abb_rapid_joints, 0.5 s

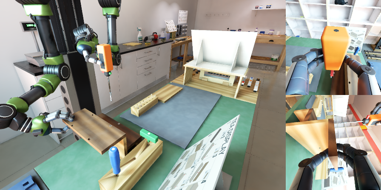R joints 61 -9 95 47 -106 -109, 368 -320 142, 60 80 1, 0 -1 100, 8, tips 0 -12 144, 12 13 146, -12 13 145. L joints -67 2 129 -30 -65 128, 421 -142 373, 91 7 -40, 6 -100 -4, 35, tips 0 26 144, 12 -26 146, -12 -26 146. Torso joints 727. Base. Camera 932 -538 534, -55 70 -46, 79 61 -1
T_ROB_R: MoveAbsJ [61.2,-9.2,95.3,46.8,-105.8,-108.8], vmax, fine, tool0;
T_ROB_R: g_MoveTo 7.9;
T_ROB_R: Set_thumb [0.0,-11.9,143.8];
T_ROB_R: Set_index [11.5,13.0,145.9];
T_ROB_R: Set_middle [-11.5,13.1,145.5];
T_ROB_L: MoveAbsJ [-66.9,1.5,128.5,-29.7,-65.3,127.7], vmax, fine, tool0;
T_ROB_L: g_MoveTo 34.9;
T_ROB_L: Set_thumb [0.0,26.1,144.1];
T_ROB_L: Set_index [11.5,-26.1,145.7];
T_ROB_L: Set_middle [-11.5,-25.7,145.8];
Set_torso [726.6];
Set_base [0.0,0.0,0.0];

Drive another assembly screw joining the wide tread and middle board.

T_ROB_R: MoveAbsJ [61.2,-9.2,95.5,46.7,-105.8,-108.8], vmax, fine, tool0;
T_ROB_R: g_MoveTo 0.0;
T_ROB_R: Set_thumb [0.0,24.2,117.8];
T_ROB_R: Set_index [11.5,-20.3,126.4];
T_ROB_R: Set_middle [-11.5,-19.4,126.8];
T_ROB_L: MoveAbsJ [-70.5,10.0,116.7,-25.4,-60.3,125.5], vmax, fine, tool0;
T_ROB_L: g_MoveTo 19.8;
T_ROB_L: Set_thumb [0.0,-12.8,125.6];
T_ROB_L: Set_index [11.5,10.2,129.3];
T_ROB_L: Set_middle [-11.5,10.8,128.3];
